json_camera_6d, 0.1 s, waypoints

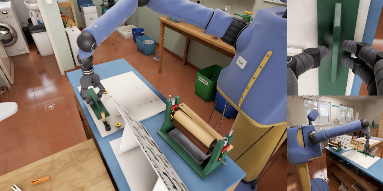R -291 20 1062, 0 78 62, -85 33 -40, 24, tips 0 -24 177, 15 23 178, -15 22 178. Base. Camera 1595, 0 -78 -62
{"arm": {"position": [-0.291, 0.020, 1.062], "rotation": [0.519, 0.533, -0.668, -0.855, 0.326, -0.404], "gripper": 0.024, "thumb": [0.000, -0.024, 0.177], "index": [0.015, 0.023, 0.178], "middle": [-0.015, 0.022, 0.178]}, "base": [0.000, 0.000, 0.000]}

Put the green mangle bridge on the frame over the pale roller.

{"arm": {"position": [-0.291, 0.020, 1.061], "rotation": [0.525, 0.537, -0.660, -0.851, 0.331, -0.407], "gripper": 0.015, "thumb": [0.000, -0.018, 0.177], "index": [0.015, 0.019, 0.178], "middle": [-0.015, 0.018, 0.178]}, "base": [0.000, 0.000, 0.000]}
